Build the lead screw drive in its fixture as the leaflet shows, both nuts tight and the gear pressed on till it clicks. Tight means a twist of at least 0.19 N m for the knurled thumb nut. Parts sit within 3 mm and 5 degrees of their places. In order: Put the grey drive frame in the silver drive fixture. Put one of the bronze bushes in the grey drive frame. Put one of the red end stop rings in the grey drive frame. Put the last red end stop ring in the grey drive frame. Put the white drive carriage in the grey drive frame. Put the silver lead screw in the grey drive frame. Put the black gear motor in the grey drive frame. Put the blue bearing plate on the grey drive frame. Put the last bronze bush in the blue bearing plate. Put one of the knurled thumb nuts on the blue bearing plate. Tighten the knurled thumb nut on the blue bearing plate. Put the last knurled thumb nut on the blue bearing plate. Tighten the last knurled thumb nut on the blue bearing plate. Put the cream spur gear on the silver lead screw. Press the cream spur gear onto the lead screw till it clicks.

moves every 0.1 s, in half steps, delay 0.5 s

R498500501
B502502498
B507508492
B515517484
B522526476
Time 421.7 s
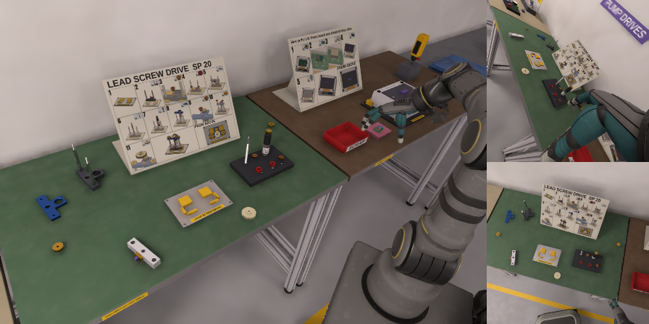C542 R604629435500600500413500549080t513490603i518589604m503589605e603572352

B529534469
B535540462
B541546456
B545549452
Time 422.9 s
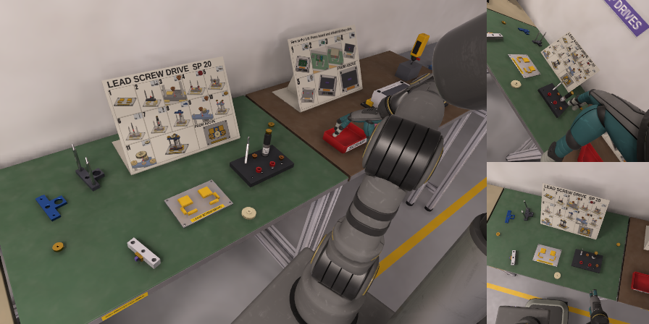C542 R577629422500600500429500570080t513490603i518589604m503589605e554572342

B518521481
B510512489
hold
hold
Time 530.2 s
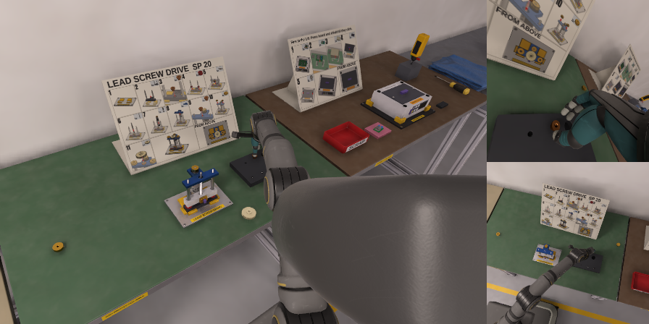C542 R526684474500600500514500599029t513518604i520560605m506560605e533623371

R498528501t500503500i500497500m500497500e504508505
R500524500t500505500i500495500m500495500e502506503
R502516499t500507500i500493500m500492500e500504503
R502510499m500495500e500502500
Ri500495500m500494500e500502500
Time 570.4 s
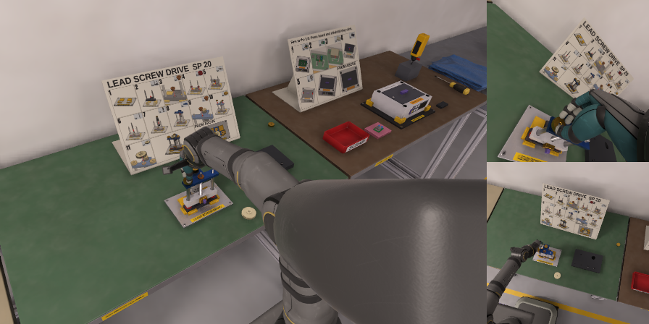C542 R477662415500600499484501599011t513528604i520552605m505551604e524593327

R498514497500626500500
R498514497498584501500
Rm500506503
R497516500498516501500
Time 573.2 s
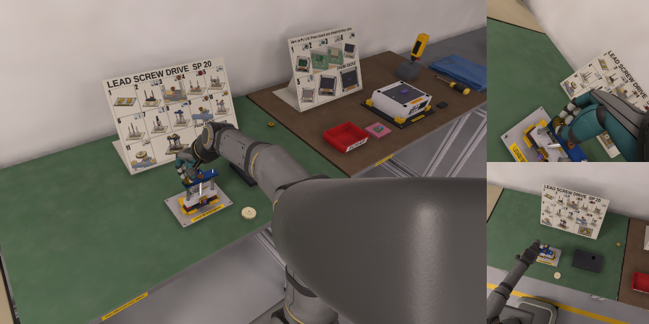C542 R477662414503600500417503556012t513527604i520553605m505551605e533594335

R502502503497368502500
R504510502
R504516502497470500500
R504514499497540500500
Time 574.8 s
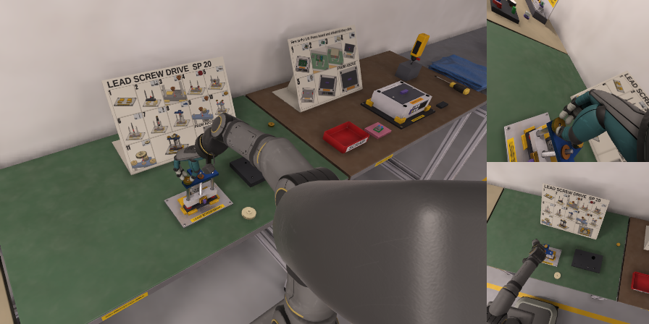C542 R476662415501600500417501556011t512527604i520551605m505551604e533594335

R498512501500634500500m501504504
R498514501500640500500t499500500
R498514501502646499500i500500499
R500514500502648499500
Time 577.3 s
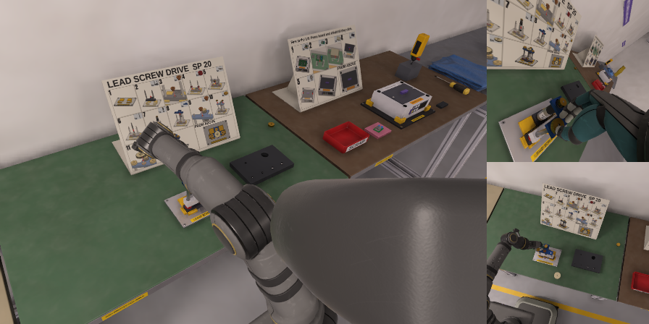C542 R476661415500600499540501591013t512527604i520552605m505554606e517596328

R503496508501380504500e535508551
R501496507501372504500i500500501e525518570
R499496506499364506500
R499496506498358507500
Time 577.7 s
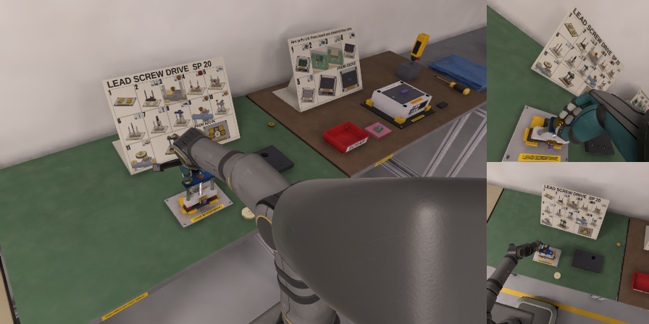C542 R476662414501600498468502595012t512527604i520552605m505552605e529592328

R498496504497356505500
R501496504497356505500
R502498503497358502500
R502500503497360502500
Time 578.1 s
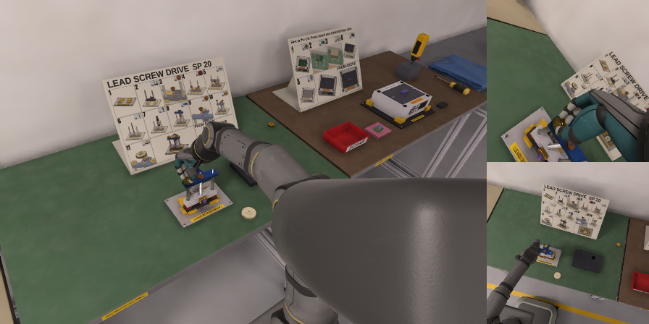C542 R477662414503600500416502554012t512527604i520552605m505552605e533594337

R504506502497394502500
R504514502496444501500
R506516501497514500500
R503514500499576498500
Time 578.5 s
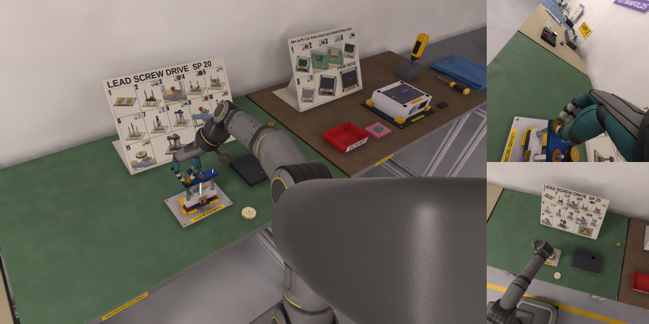C542 R476661414501600501402501478012t512527604i520552606m505552605e532605355

R503512500499618498500
R504512502499638498500t501501500i500500499
R504512502498646501500m500502502
R506512501498648501500
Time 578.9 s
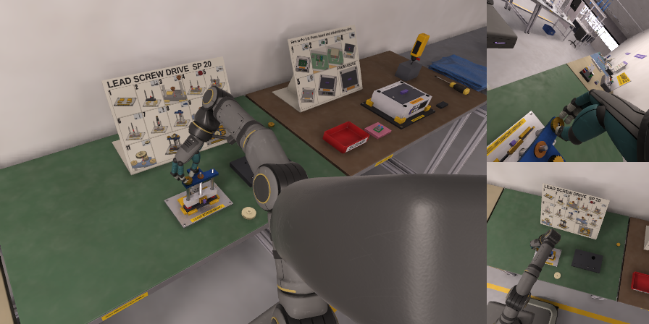C542 R476662415500600500427500431012t512527604i520552606m505552605e528615364

R506512501498646501500t503502500m500502503
R504512499497642500500
R504514499498634501500m500502503e482476422
R502514499498624501500e471486438
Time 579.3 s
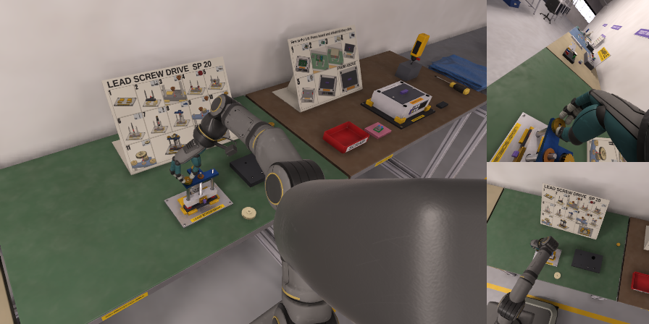C542 R476662415500600501401501483012t511526604i520551605m505550604e533601350

R500514497500618503500i500500501m500503504e461494454
R499514498498618501500t501500501e454502471
R499512498498622501500m501504504e441510483
R498514501500630500500e425522496
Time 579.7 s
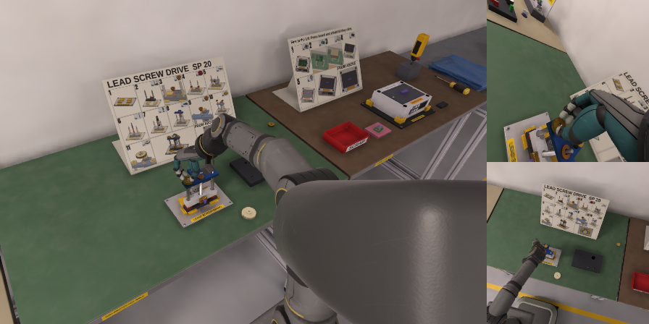C542 R476662415501600500419501558011t513527604i520551605m505551604e533593334

R498514501502638499500
R498514501502644499500
R498514501502648499500t500500499m500504503
R497514500500648500500t499500499m500505503
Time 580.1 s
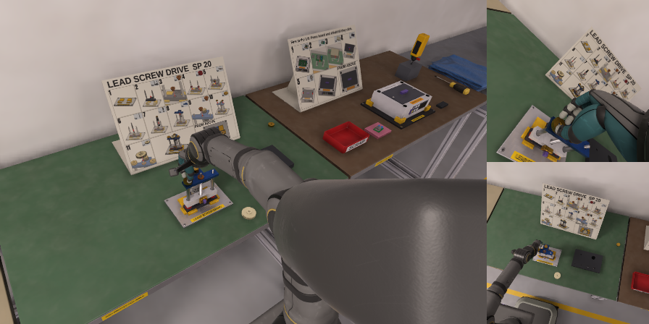C542 R477662415500600499471501596011t514528605i520552606m505551605e526593328

R497512500500648500500
R498514497500618500500
R498514497500576500500m500505503
Rm500505503
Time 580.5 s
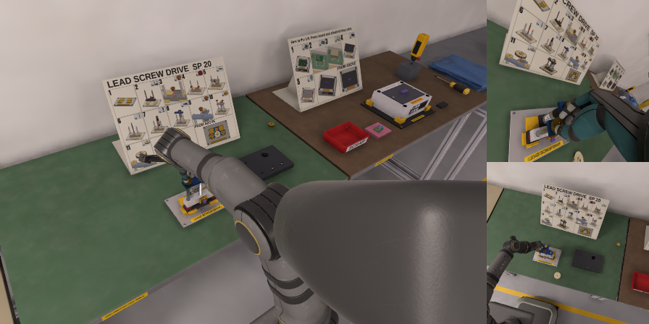C542 R477662415500600500543500590011t514527605i520551606m506550605e511599330

hold
hold
hold
R497504500498488501500
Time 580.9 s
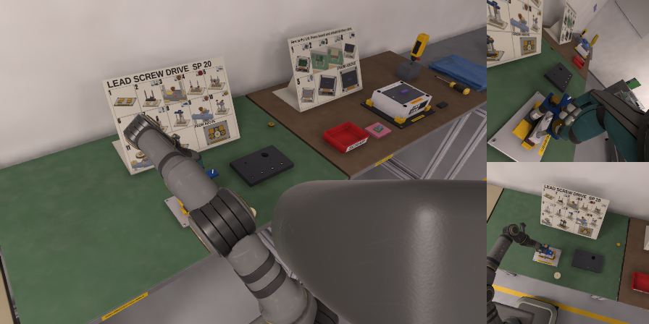C542 R477662415500600501593499538011t513527604i520551606m506552605e499612340

R497496500498470501500
R497494500498430501500
R500496500498392501500
R503498500498364501500m499502500
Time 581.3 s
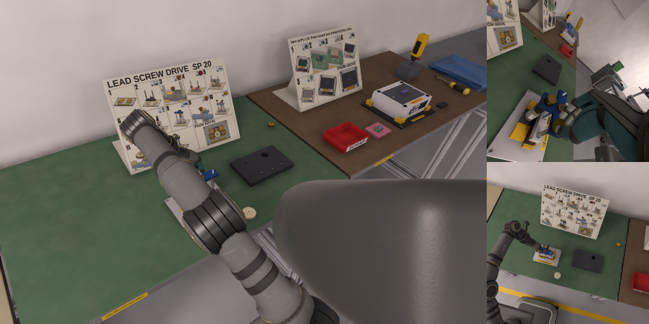C542 R477662415501600501596499529012t513527604i520551606m506552606e498614341

R503498498498352501500m500497498
R500500497500348503500
R500500497500348503500m500497498
R502500499501358502500
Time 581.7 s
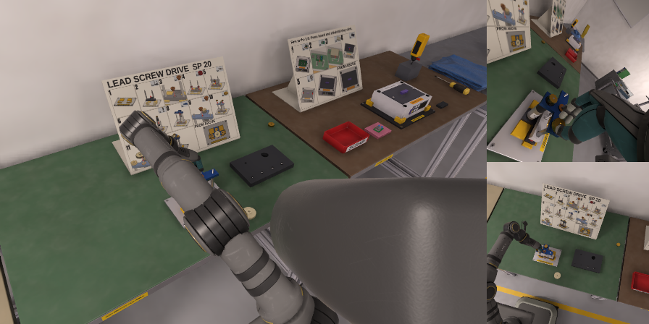C542 R476661415501600500587499549013t513527604i520551606m506555608e502607335

R503498500501370502500e578480505
R504496502502380503500
R504496505502386503500e548498531
R502496506501386504500i500499499
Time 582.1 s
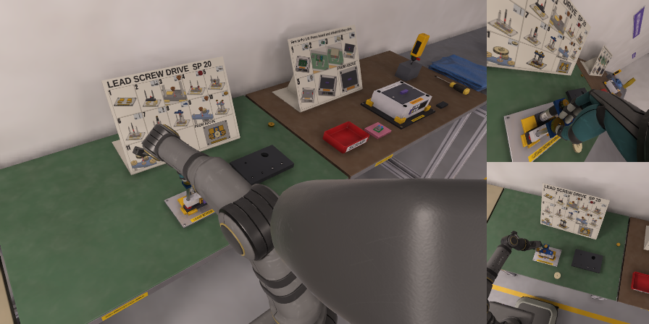C542 R476662414501600499525501597012t513528604i520551606m506553606e520595328

R502496506500380503500e530516566
R501494507498366504500
R499494506499354506500
R499494506498348507500
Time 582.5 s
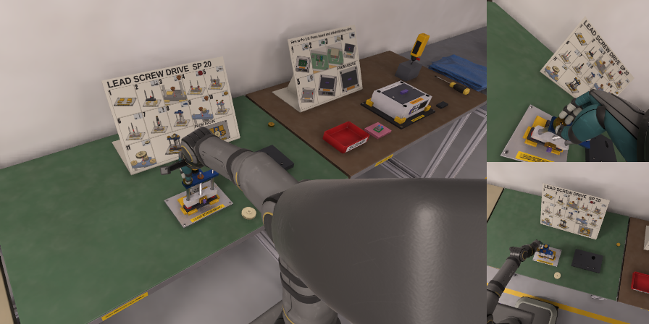C542 R476662414502600499454502589012t513528604i520552606m505552605e531592329

R501502504498376507500
R504512505497422505500
R504518502497468502500
R503518500498498501500
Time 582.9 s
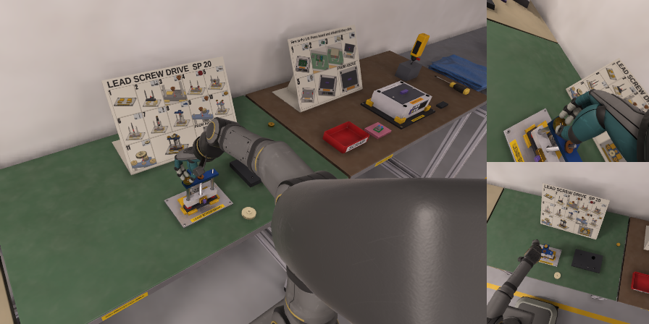C542 R477662414503600500408503540011t513528604i520552605m505552605e534596341

R503518500499526498500
R503518500497552500500m501501502
R503518500497574500500m501501502
R503518500497586500500t501499501i500501501
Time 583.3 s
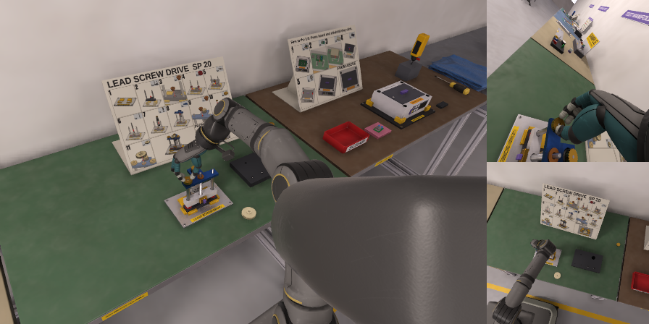C542 R476662415500600501403500478011t513528604i520551605m505551604e534603354

R504518502497590500500m500502503
R504518502497590500500t503500501
R504518502497590500500
R504518502497590500500t504499500m500502503
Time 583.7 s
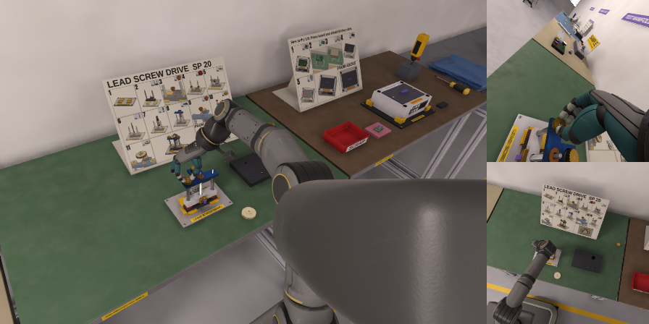C542 R476662415500600501400500491011t511527604i520551605m505551604e534600349

R504518499497590500500t505499500
R506518501497590500500
R506518501496574501500m499501503
hold
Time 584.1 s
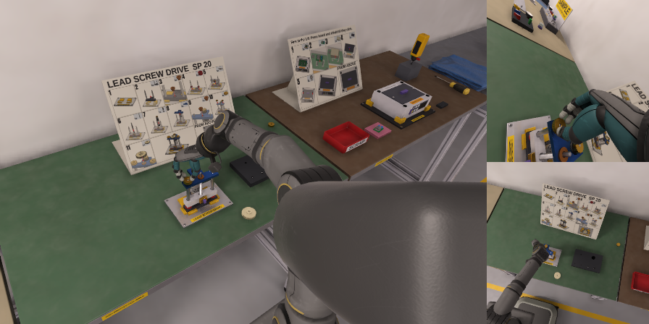C542 R476662415500600501407499538012t510527604i520552606m506551604e534595338

R502516503498524501500t501498501i500499499
Rt501497501m499497500
Rm500496499
Rt501497502m500495499
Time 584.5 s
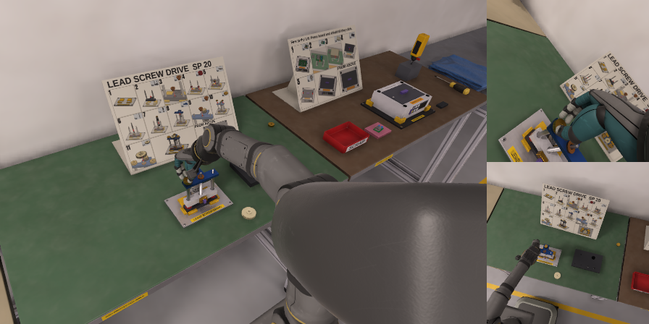C542 R476662414501600501435500576013t514527604i520552606m506553605e532593331

Ri499499500m500495498
R501514502497498500500t501497502m500494498
R501504502497486500500t500496501m500494497
R501494502497468500500i500499500m500494497
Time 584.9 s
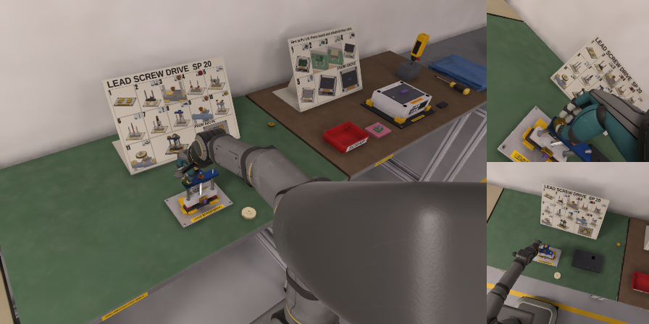C542 R476663414500600501447499585013t514528604i520552605m505555608e532592330

R502492503497436500500m500495497
R504492502498408501500m500496497
R502494503500382503500t499499500i500501500e519520569
R500496503501370504500t499501499m500498498
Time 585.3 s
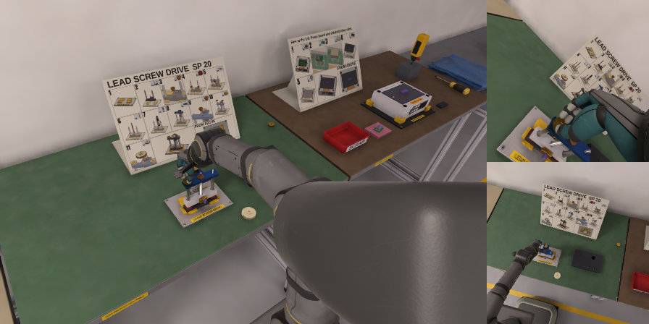C542 R476662414500600501446500584012t514528605i520552605m505554607e532592330

R498496504499362506500t499502499m500502501
R501498504498366504500m500504502
R502506503498400504500
R504516502500442503500
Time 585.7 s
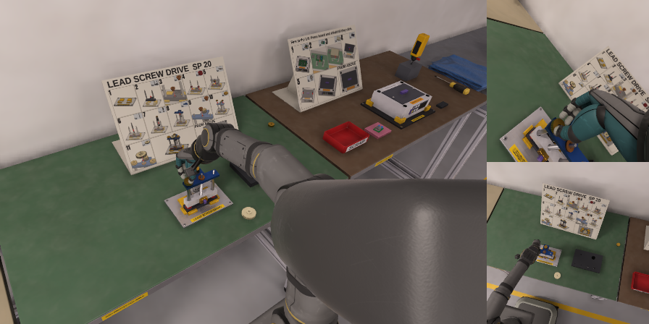C542 R477662414502600499421502561012t514525605i520551605m505549604e534594336

R503518500498482501500
R503518500500508500500
R501518502499536498500
R503516500499560498500t500501500m500502502
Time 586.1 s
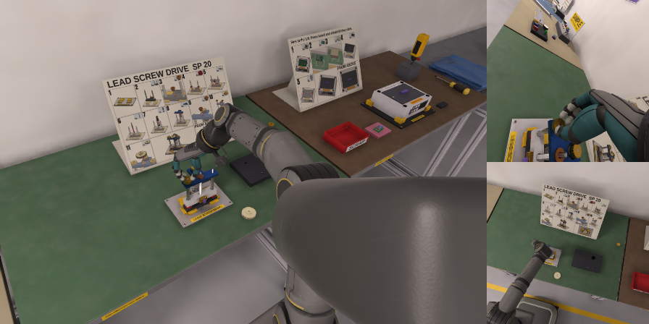C542 R476661415501600500400501492012t513526604i520552605m505551605e535602352

R504516502499578498500
R504516502499586498500m500503503
R504516502499590498500
R505516503497590500500t503502500m500503504
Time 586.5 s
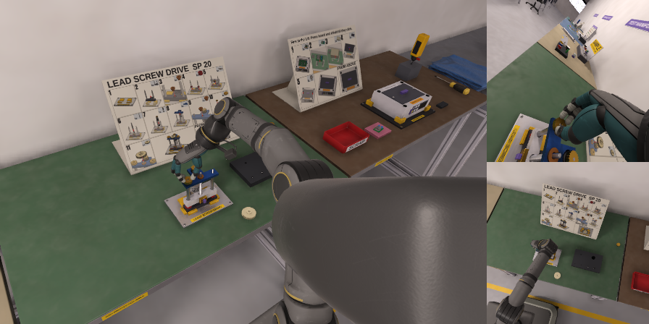C542 R476662415499600500402499478012t513526604i520552605m505550603e535603353

R505516503497590500500
R505518503497590500500t504501500
R505518503497590500500m500502504
R507518505497588500500t503500500m500502504
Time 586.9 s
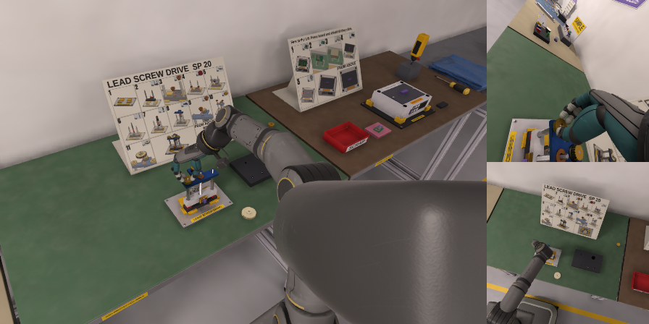C542 R476663414500600501402499518012t510526604i520552605m505551603e535596343

R508518504497566500500
R509520505497540500500t499499500
hold
Rm499501502
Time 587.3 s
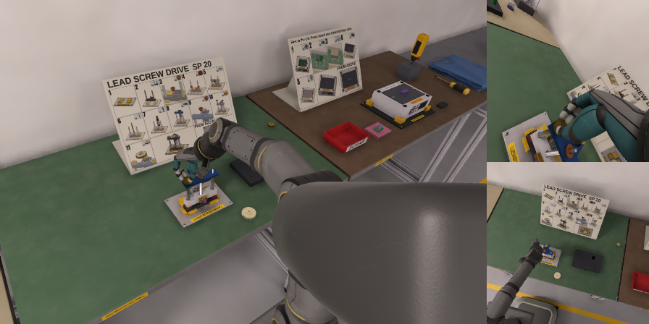C542 R476662414500600501421499561011t513528604i520552605m506552604e534593333

Rt498500500m498501502
R510518503496504498500
hold
Rm498500502
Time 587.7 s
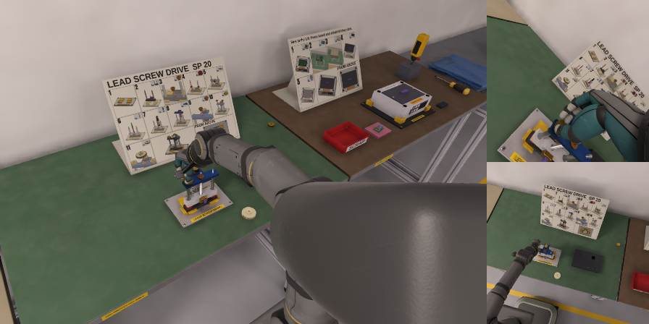C542 R475662414499600501445498584012t514527604i520552605m507553606e532592330

hold
R507516502
Rm500496499
R505508503500494500500t497497501m500495498
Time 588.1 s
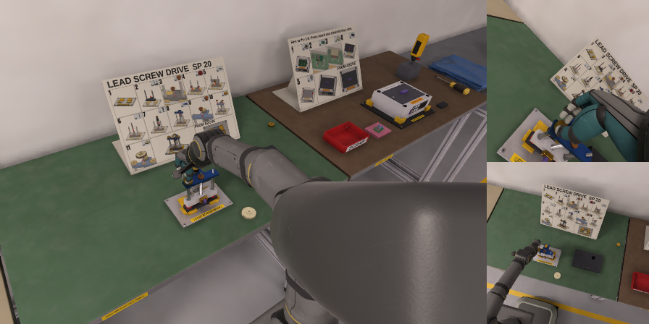C542 R475662414499600501446498584012t513527604i520552605m506553606e532592330

R505500503500486500500i501499500m500495497
R505494503500484500500t496496501m500494496
R502488503m501495497
R502474503t496497501m501496498
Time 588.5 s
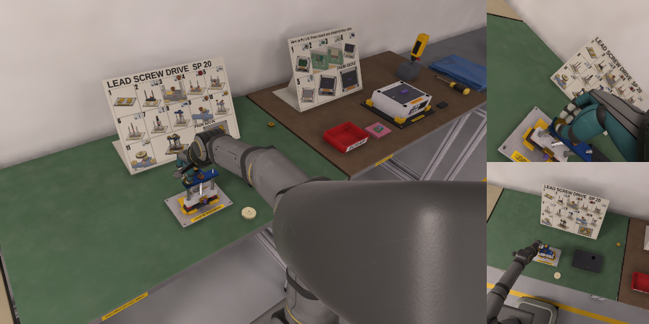C542 R476663414500600500447500585012t514529604i520552605m504556608e532592330

R500458500t499499500i499500500
R501462502t501501500m501500500
R501476502t502502500m501502501
hold
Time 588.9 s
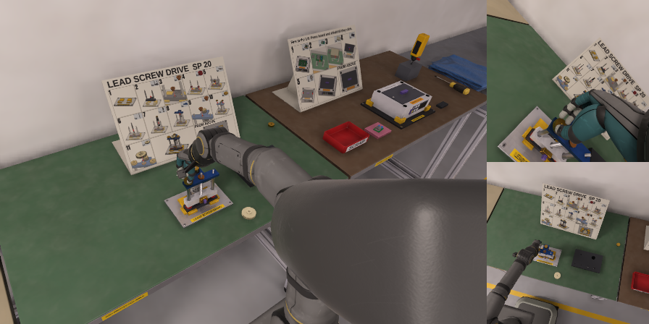C542 R477662414500600500441500581012t512526604i521551605m504552605e533592331

hold
Rm500501500
hold
R500496500
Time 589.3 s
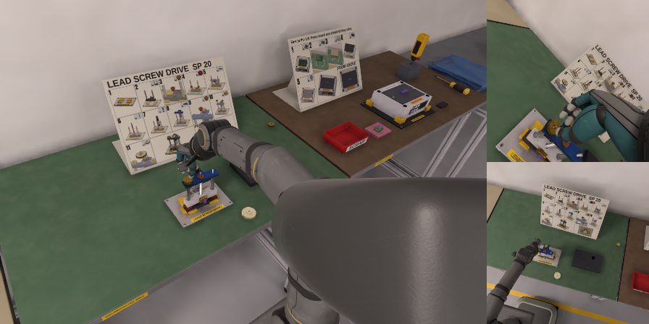C542 R477657414500600500441500580012t511526605i520551605m505550605e533592329

R500486500e500486500
R500468500e500468500
R501450502e500452500
R501434502e500444500
R501434502e500442500
R500436500e500442500
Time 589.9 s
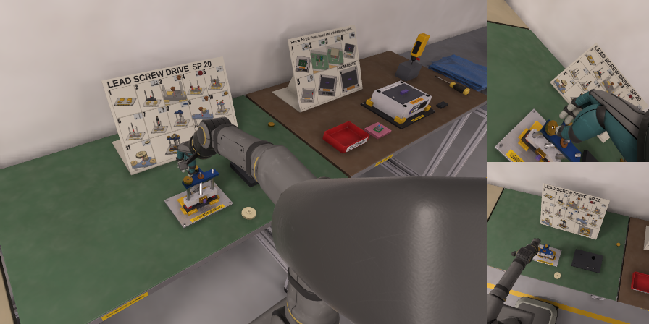C542 R477656414500600500441500581012t512527605i520551605m506551605e534592329

R500440500e500442500
R501442502e500444500
R500446503e498444501
R500458503e498446504
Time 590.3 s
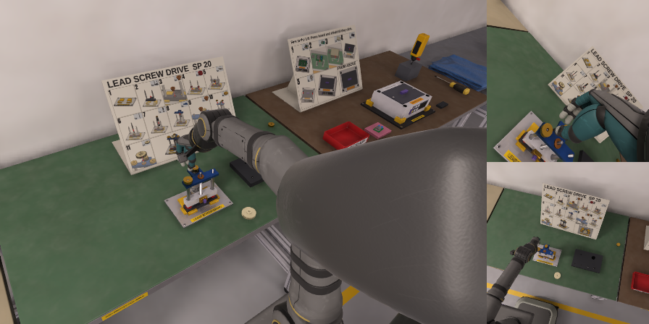C542 R477648414500600500441500581012t512527605i520551605m506552605e534584329

R498474501e498460504
hold
hold
R501498502
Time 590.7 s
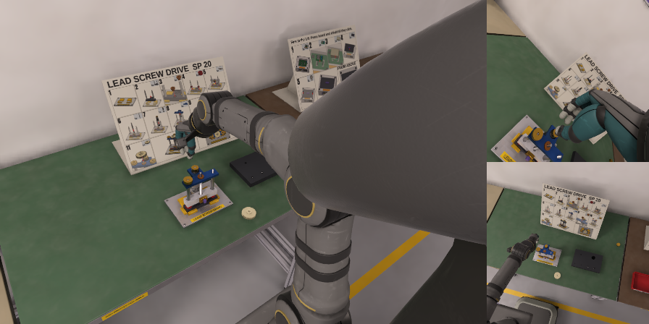C542 R477638414500600500441500581012t512527605i520551605m506552605e534574329

hold
hold
hold
B501498500
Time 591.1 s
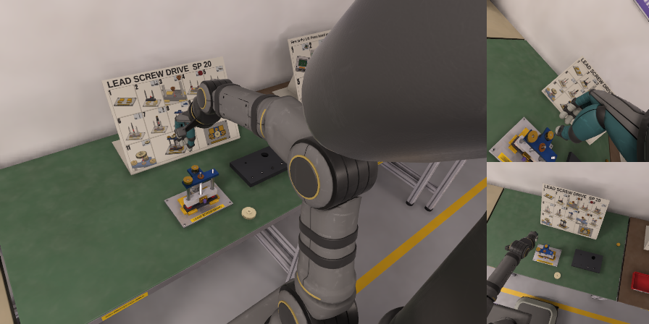C542 R476634414500600500441500581012t512527605i520551605m506552605e533569329

B504491500
B508480500
B512469500
B516460500
B519452501
B522445501
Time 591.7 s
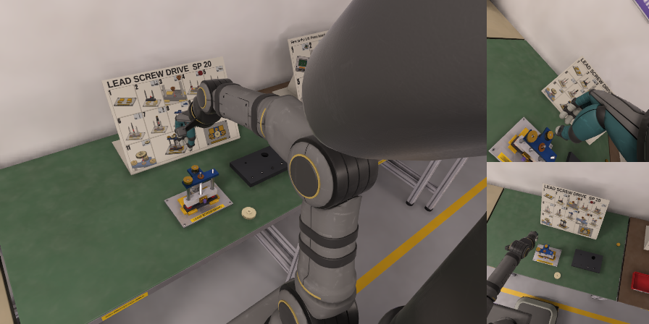C542 R477634415500600501441500581012t512527605i520551605m506552605e534569331

B524439501
B526435500
B526434500
B526435500
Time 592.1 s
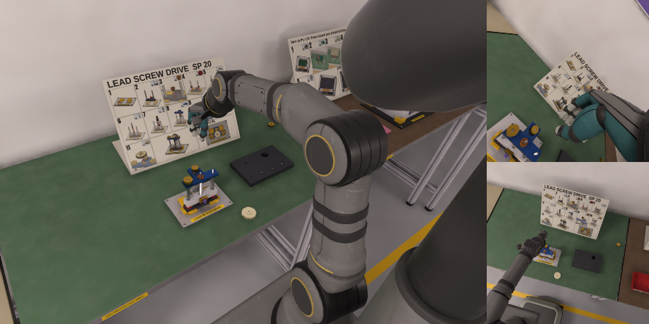C542 R486634429500600501441500581012t512527605i520551605m506552605e543569345

B525437501
B524441501
R500500500 B522446500
B519454500
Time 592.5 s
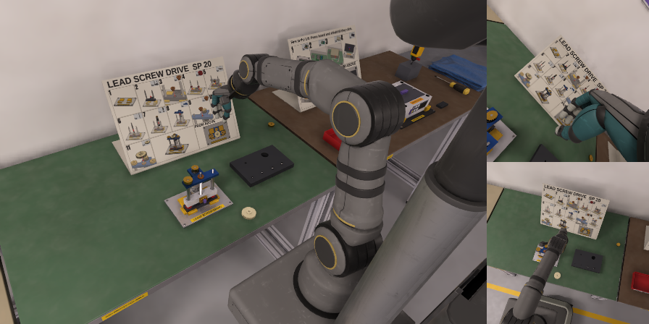C542 R500634453500600500441500580012t512527605i520551605m506552605e557569368

B515463500
B511473500
B506483500
hold
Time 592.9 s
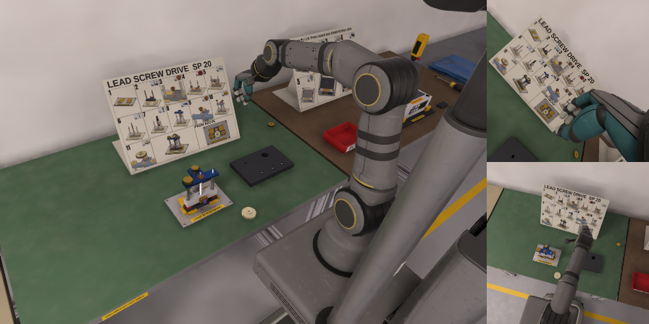C542 R514634476500600500441500580012t512527605i520551605m506552605e571569390

hold
hold
hold
hold
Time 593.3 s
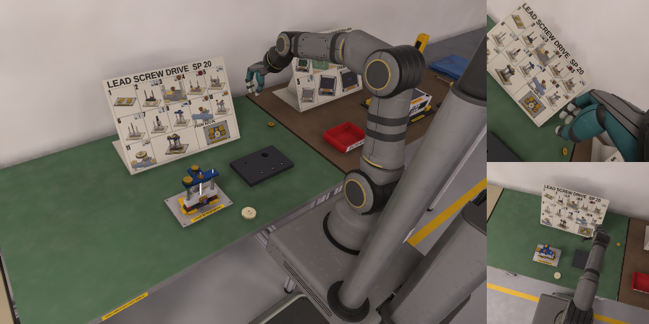C542 R521634487500600500440500580012t512527605i520551605m506552605e578569402

R518506532500496500500
R534514562500490500500
R555532602500482500500
R566548624500476500500t500498500i500502500m500502500
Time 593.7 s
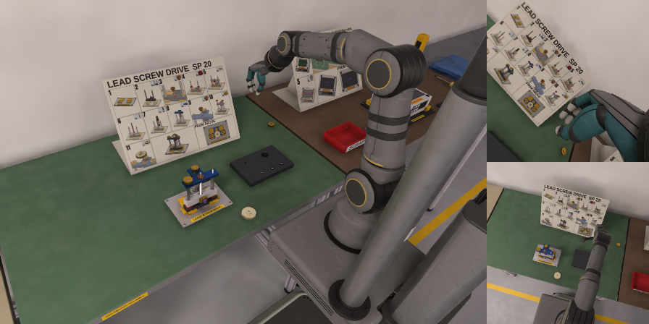C542 R521634486500600500440500580012t512527605i520551605m506552605e578569402

R572570632500470500500t500492500i500508500m500508500
R571586630500464500500t500489500i500511500m500511500
R568606620501462502500
R562620609501460502500
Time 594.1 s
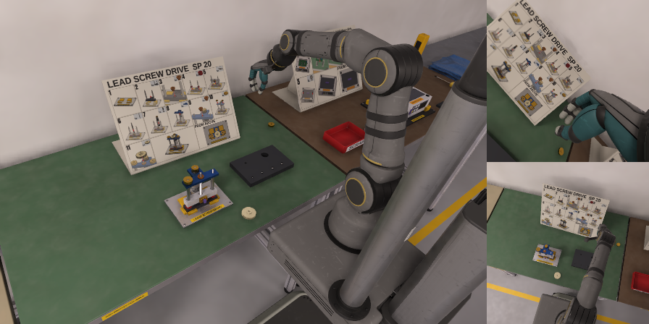C542 R525636494500600500437500578012t512527605i520551605m506552605e577571407

R552638591501462502500
R543648576501464502500
R531652555501468502500
R521646537501474502500
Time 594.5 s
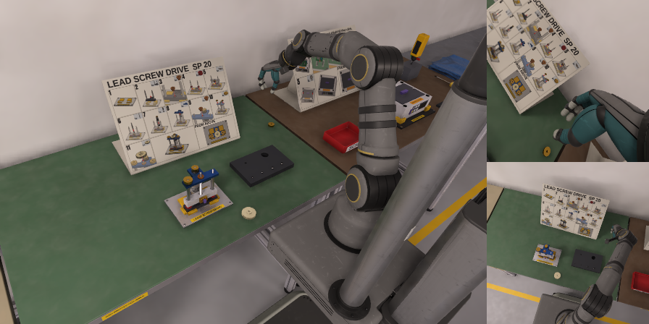C542 R536648514501600499424501565031t512518605i520561605m506561605e579582427

R511622520502480499500
R505594509502488499500
R502556503
R500528500
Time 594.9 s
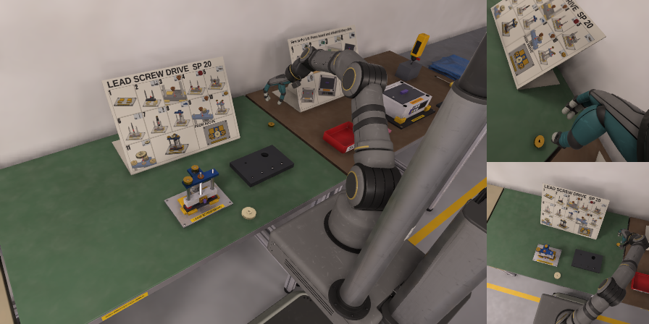C542 R543670528500600499412500548034t512516605i520563605m506563605e583602445

hold
hold
hold
hold
